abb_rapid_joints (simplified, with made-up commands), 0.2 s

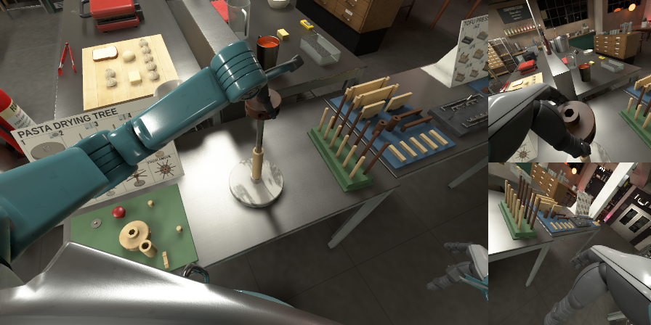R joints 19 80 -68 123 3 -52 114, 329 -378 194, 9 15 -98, 87 -50 0, 96, tips 15 -12 123, 21 106 124, 4 106 125. L joints 48 19 -48 106 11 -96 95, 542 97 388, 28 -36 -89, -79 -62 0, 81, tips 14 0 125, 21 -95 126, 4 -96 125. Torso joints 521. Base. Camera 89 19 768, 56 16 -81, 27 -96 0
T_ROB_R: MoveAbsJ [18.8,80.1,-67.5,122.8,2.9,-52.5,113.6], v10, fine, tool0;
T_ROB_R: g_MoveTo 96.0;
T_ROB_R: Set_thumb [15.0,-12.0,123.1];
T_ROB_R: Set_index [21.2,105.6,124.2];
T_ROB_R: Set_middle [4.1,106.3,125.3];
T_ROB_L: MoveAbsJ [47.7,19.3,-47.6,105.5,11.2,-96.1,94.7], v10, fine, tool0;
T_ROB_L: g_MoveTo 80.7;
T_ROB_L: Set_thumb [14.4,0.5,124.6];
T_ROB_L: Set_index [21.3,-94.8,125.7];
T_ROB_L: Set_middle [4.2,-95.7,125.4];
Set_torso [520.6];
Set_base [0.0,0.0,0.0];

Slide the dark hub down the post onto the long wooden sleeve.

T_ROB_R: MoveAbsJ [18.8,80.0,-67.5,122.7,2.8,-52.4,113.6], v10, fine, tool0;
T_ROB_L: MoveAbsJ [46.8,20.0,-48.8,104.9,10.8,-94.3,95.8], v80, fine, tool0;
T_ROB_L: g_MoveTo 65.8;
T_ROB_L: Set_thumb [15.9,-22.0,125.5];
T_ROB_L: Set_index [20.4,-79.7,126.7];
T_ROB_L: Set_middle [4.3,-86.7,125.4];
Set_base [0.0,-0.1,0.0];
